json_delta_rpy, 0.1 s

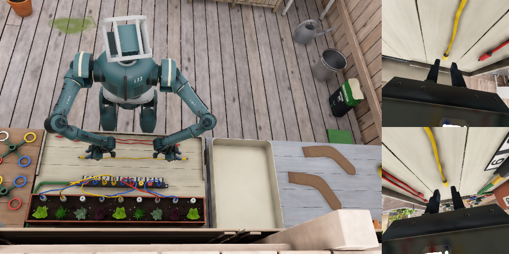R 357 -208 51, 2 -64 -77, 100 2 0, 27. L 348 319 49, -1 64 -77, -100 -2 -1, 27. Base. Camera 1037 92 1775, -45 15 -88, 3 99 16

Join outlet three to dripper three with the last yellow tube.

{"right": {"position": {"x": 0.3, "y": -4.9, "z": -6.4}, "rotation": {"roll": 0.2, "pitch": 0.5, "yaw": 0.6}}, "left": {"position": {"x": 0.5, "y": 6.1, "z": -6.0}}}
